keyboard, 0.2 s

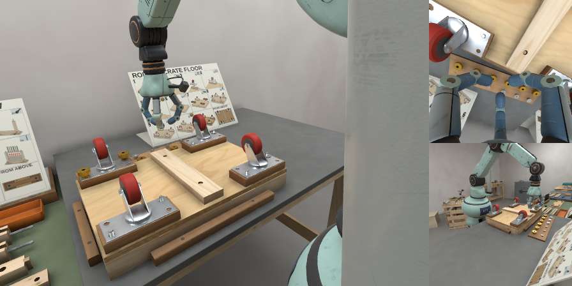R -162 217 668, 2 100 0, -84 1 -55, 31, tips 0 -24 133, 20 12 132, -21 12 132. Base. Camera 352, -2 39 92, 100 5 0

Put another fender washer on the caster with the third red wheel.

> a48 f26 w18 e1 x1
